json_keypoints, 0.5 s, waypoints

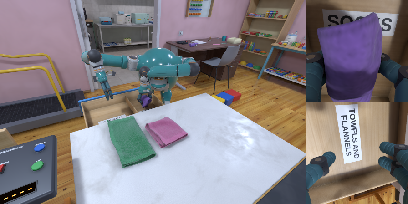R 574 -320 820, 21 25 -94, 85 43 31, 61, tips 0 -39 145, 12 39 147, -12 38 147. L 453 -107 696, 0 0 -100, 49 -87 0, 16, tips 0 20 146, 12 -11 147, -12 -16 146. Base. Camera 1321 -59 1279, -83 1 -55, -1 100 3
{"right": {"points": [548.5, -350.8, 933.0, 539.7, -337.7, 807.4, 608.3, -303.3, 832.1], "thumb": [0.0, -39.2, 145.3], "index": [11.5, 38.8, 146.5], "middle": [-11.5, 38.4, 146.6]}, "left": {"points": [453.4, -106.8, 815.9, 462.1, -122.3, 695.9, 444.4, -90.9, 695.9], "thumb": [0.0, 19.8, 145.9], "index": [11.5, -10.6, 147.3], "middle": [-11.5, -16.0, 146.0]}, "base": [0.0, 0.0, 0.000]}

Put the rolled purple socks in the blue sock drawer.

{"right": {"points": [664.2, -265.1, 946.7, 656.3, -268.1, 820.4, 726.0, -232.7, 841.1], "thumb": [0.0, -39.9, 145.9], "index": [11.5, 38.9, 146.6], "middle": [-11.5, 38.5, 146.5]}, "left": {"points": [453.1, -106.7, 789.8, 461.2, -121.4, 669.8, 444.8, -92.2, 669.9], "thumb": [0.0, 18.6, 145.6], "index": [11.5, -9.0, 146.4], "middle": [-11.5, -16.1, 146.0]}, "base": [-0.1, 0.0, 0.000]}
